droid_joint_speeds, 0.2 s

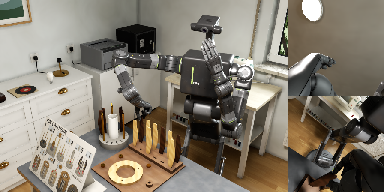R joints 109 55 -121 100 -51 91 58, 339 -282 1036, 3 -1 -100, -93 36 -3, 8, tips 15 30 124, 15 63 125, 6 43 74, -10 40 66, -21 39 59. L joints 29 -2 -18 136 -60 25 -168, 221 38 1453, -58 -62 53, -65 -4 -76, 96, tips 15 12 123, 21 -106 124, 4 -106 125, -13 -107 122, -28 -104 102. Torso joints 380. Base. Camera 1668 295 1885, -83 -35 -44, -39 92 0

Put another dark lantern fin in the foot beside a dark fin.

[0.00, 0.00, 0.00, 0.00, 0.00, 0.00, 0.00, 0.98, 0.000, 0.018, 0.000, 0.000, -0.016, 0.000, 0.000, 0.000, 0.000, 0.000, 0.000, 0.000, 0.000, 0.000, 0.000, 0.00, 0.00, 0.00, 0.00, 0.00, 0.00, 0.00, 0.00, 0.000, 0.000, 0.000, 0.000, 0.000, 0.000, 0.000, 0.000, 0.000, 0.000, 0.000, 0.000, 0.000, 0.000, 0.000, 0.000, 0.000, 0.000, 0.00]
